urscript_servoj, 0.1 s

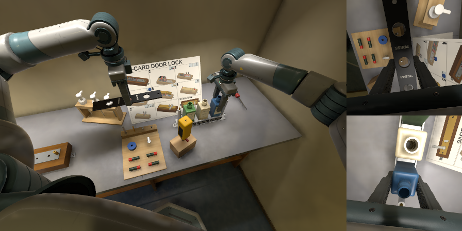R joints 81 13 -91 73 -98 85 -63, 689 -29 103, 0 0 -100, 83 55 0, 52. L joints 85 65 -76 126 93 -99 5, 475 339 240, 0 0 -100, 83 56 0, 45. Torso joints 766. Base. Camera 129 26 664, 59 20 -78, 31 -95 0
servoj([1.4207, 0.2332, -1.5798, 1.2813, -1.7024, 1.4814, -1.0990]) # right
rq_move(152) # right
servoj([1.4814, 1.1268, -1.3333, 2.1992, 1.6306, -1.7225, 0.0942]) # left
rq_move(165) # left
set_torso([0.766])
set_base([0.000, 0.000, 0.0000])

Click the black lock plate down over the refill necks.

servoj([1.4177, 0.2324, -1.5822, 1.2796, -1.7038, 1.4800, -1.1002]) # right
rq_move(171) # right
servoj([1.4819, 1.1272, -1.3329, 2.2004, 1.6311, -1.7227, 0.0949]) # left
rq_move(185) # left
set_base([0.000, 0.000, -0.0007])
